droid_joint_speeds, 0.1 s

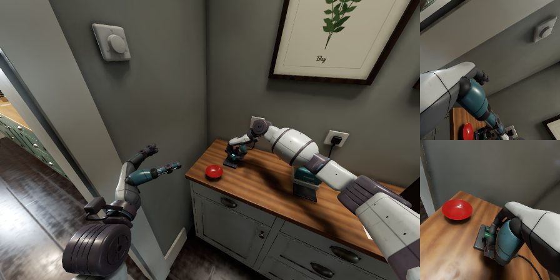R joints 65 52 -37 82 85 -69 -24, 773 -370 54, -12 13 -99, 76 65 -1, 1, tips 24 41 133, 28 69 135, 8 56 78. L joints 21 0 -12 143 15 -51 85, 585 10 311, 49 -87 8, -87 -49 4, 119, tips 21 13 152, 30 -130 154, 6 -130 154. Torso joints 490. Camera 194 -27 607, 80 -26 -54, -31 -95 0

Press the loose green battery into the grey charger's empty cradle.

[-0.09, 0.03, -0.01, 0.09, -0.13, 0.15, -0.03, 1.00, 0.000, 0.000, 0.000, 0.000, 0.000, 0.000, 0.000, 0.000, 0.000, 0.00, 0.00, 0.00, 0.01, 0.00, 0.00, 0.00, 0.00, 0.000, 0.000, 0.000, 0.000, 0.000, 0.000, 0.000, 0.000, 0.000, 0.000]
